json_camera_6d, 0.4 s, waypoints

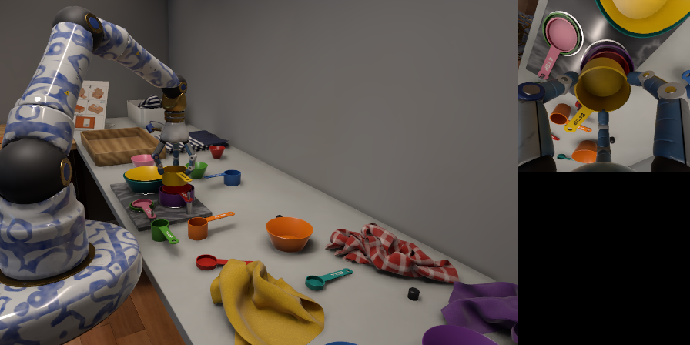R -260 -14 1149, -6 94 33, 77 -16 61, 74, tips 0 -46 146, 39 21 146, -38 22 146. Base. Camera 503, 4 -94 -33
{"arm": {"position": [-0.260, -0.014, 1.149], "rotation": [-0.632, -0.287, 0.720, 0.773, -0.163, 0.613], "gripper": 0.074, "thumb": [0.000, -0.046, 0.146], "index": [0.039, 0.021, 0.146], "middle": [-0.038, 0.022, 0.146]}, "base": [0.000, 0.000, 0.000]}

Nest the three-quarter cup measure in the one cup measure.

{"arm": {"position": [-0.260, 0.007, 1.163], "rotation": [-0.628, -0.288, 0.723, 0.777, -0.168, 0.607], "gripper": 0.059, "thumb": [0.000, -0.039, 0.145], "index": [0.026, 0.015, 0.144], "middle": [-0.026, 0.015, 0.144]}, "base": [0.000, 0.000, 0.000]}
